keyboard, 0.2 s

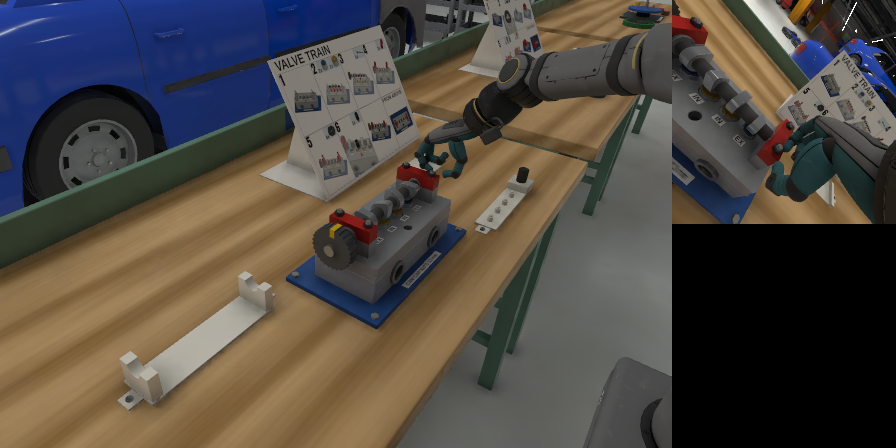R 193 411 775, 0 100 0, -81 0 59, 9, tips 15 25 91, 14 56 92, 5 36 62. Base. Camera 1388, 2 56 83, 100 -3 0

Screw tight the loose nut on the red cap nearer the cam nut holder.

> a12 x1
